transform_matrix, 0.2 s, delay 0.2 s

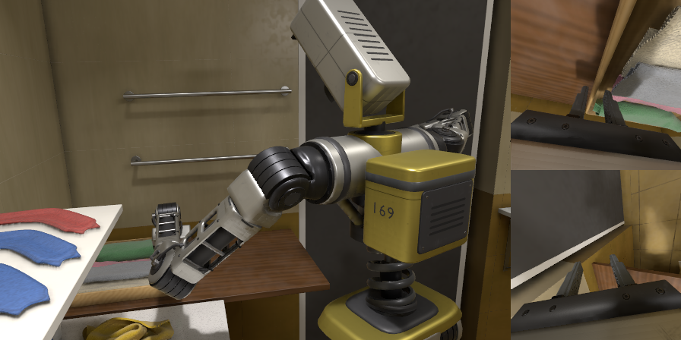R 447 -300 184, 54 -19 -82, -77 27 -57, 50. L 586 271 59, 52 -18 -84, 33 94 0, 28. Base. Camera -470 559 571, 85 -47 -23, -49 -87 -3
right matrix: -0.329 -0.775 0.540 0.447 -0.944 0.269 -0.189 -0.300 0.002 -0.572 -0.820 0.184; gripper: 0.050
left matrix: -0.788 0.333 0.518 0.586 0.278 0.943 -0.183 0.271 -0.550 0.000 -0.835 0.059; gripper: 0.028
base: 0.000 0.000 0.000

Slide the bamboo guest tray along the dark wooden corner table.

left matrix: -0.787 0.333 0.519 0.573 0.279 0.943 -0.182 0.264 -0.550 0.001 -0.835 0.090; gripper: 0.034
